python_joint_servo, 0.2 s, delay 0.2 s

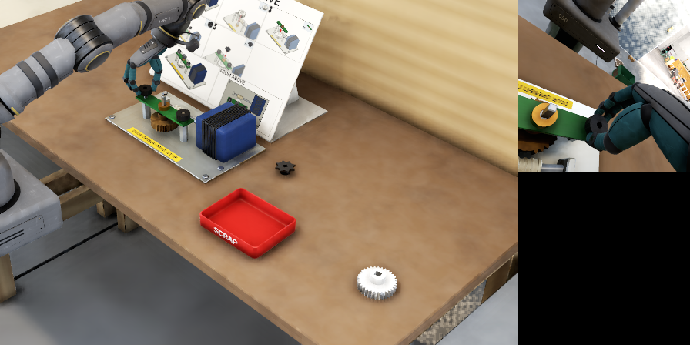R joints 11 63 39 45 -11 108 -138, 507 72 84, 0 0 -100, -91 41 0, 23, tips 12 21 104, 20 56 105, 6 56 104. Torso joints 535. Base. Camera -460 -1306 1058, 56 59 -58, 73 -68 2
arm.servo_j([0.198, 1.106, 0.681, 0.793, -0.186, 1.885, -2.411])
arm.gripper.move(0.023)
arm.move_thumb(0.012, 0.021, 0.104)
arm.move_index(0.020, 0.056, 0.105)
arm.move_middle(0.006, 0.056, 0.104)
torso.move(0.535)
base.move(0.000, 0.000, 0.000)

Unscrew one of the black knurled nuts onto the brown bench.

arm.servo_j([0.194, 1.105, 0.681, 0.782, -0.184, 1.896, -2.406])
arm.gripper.move(0.008)
arm.move_thumb(0.011, 0.030, 0.102)
arm.move_index(0.019, 0.050, 0.104)
arm.move_middle(0.006, 0.052, 0.103)
